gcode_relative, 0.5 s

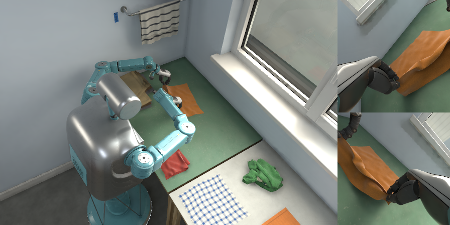R 539 86 879, 3 0 -100, 98 -18 3, 0, tips 15 37 126, 23 50 126, 4 51 126. L 625 307 876, 3 -1 -100, -93 37 -3, 0, tips 15 -40 123, 21 -54 125, 4 -53 124. Base. Camera -193 -743 2218, 40 48 -78, 80 -60 3

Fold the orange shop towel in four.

T1 G91 G1 X2.6 Y-39.8 Z49.9 A-0.5 B-3.1 C6.2 S0.0
T2 G91 G1 X-3.3 Y-34.7 Z44.3 A-1.0 B-3.1 C3.4 S0.0
